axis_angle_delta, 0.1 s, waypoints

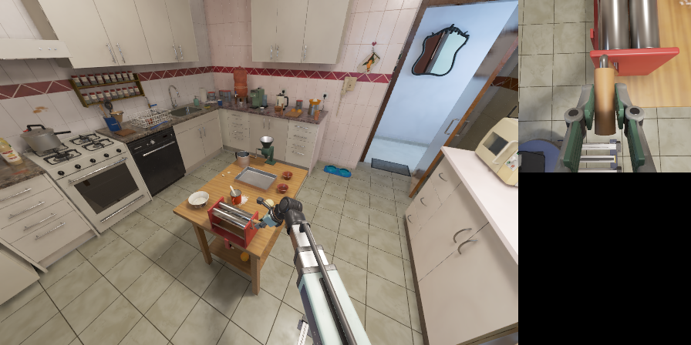R 506 470 228, -1 60 -80, 100 0 -1, 22. Base. Camera 31 212 913, 72 39 -58, 48 -88 0

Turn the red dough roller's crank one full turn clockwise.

position: 5.6 0.0 -0.4; rotation: -0.27 -0.58 -0.77 1.6; gripper: 0.0
base: 0.1 0.0 0.0
